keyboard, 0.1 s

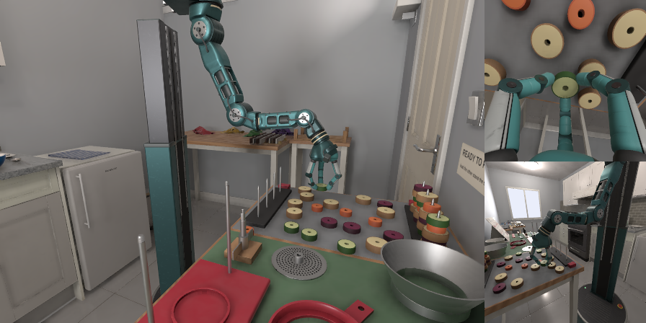R 281 312 876, 0 100 0, -76 0 65, 36, tips 0 -26 152, 23 13 152, -23 13 152. Base. Camera 1231, 0 25 97, 100 2 0

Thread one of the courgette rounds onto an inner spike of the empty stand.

> a18 r10 s8 e3 x15
